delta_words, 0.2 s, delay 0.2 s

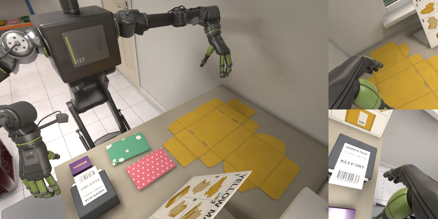R -350 537 277, -3 98 20, 29 20 -94, 96, tips 15 -12 123, 21 106 124, 4 106 125, -13 107 122, -28 104 102. L 209 379 675, -17 97 -16, -61 3 79, 96, tips 15 12 123, 21 -106 124, 4 -106 125, -13 -107 122, -28 -104 102. Base. Camera 1460, 0 67 74, 100 0 0

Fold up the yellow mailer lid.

R right 0 tipaway 0t500500500i500500500r500500500l500500500 L right 6 down 62 near 98 tipaway 2 cw 4 tipleft 2
